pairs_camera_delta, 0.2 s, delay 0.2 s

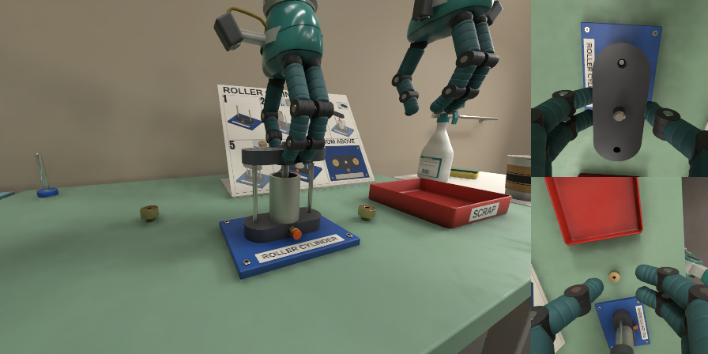R 237 -108 282, -1 97 23, 23 23 -94, 29, tips 0 -24 145, 12 23 147, -12 23 147. L 26 -37 247, -1 97 22, -38 -21 90, 40, tips 0 29 145, 12 -28 146, -12 -28 146. Base. Head 1 13. Camera 142, 0 -98 -22

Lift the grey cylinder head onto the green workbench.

R: position x=+0 y=+0 z=+0 grip=-1 thumb thumb_x=+0 thumb_y=+0 thumb_z=+0 index index_x=+0 index_y=+0 index_z=+0 middle middle_x=+0 middle_y=+0 middle_z=+0 | L: position x=+0 y=-33 z=-7 grip=-14 thumb thumb_x=+0 thumb_y=-21 thumb_z=-7 index index_x=+0 index_y=+17 index_z=-4 middle middle_x=+0 middle_y=+18 middle_z=-5 | base forward=+0 left=+0 turn_left=+0.0
